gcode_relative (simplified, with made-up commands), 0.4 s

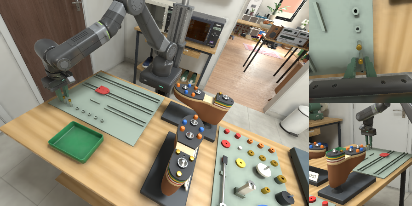R 670 -264 57, 0 -8 -100, 100 0 0, 20. Base. Camera 982 286 541, -72 -22 -66, -42 89 15

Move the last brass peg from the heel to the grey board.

G91 G1 X-0.3 Y1.0 Z22.7
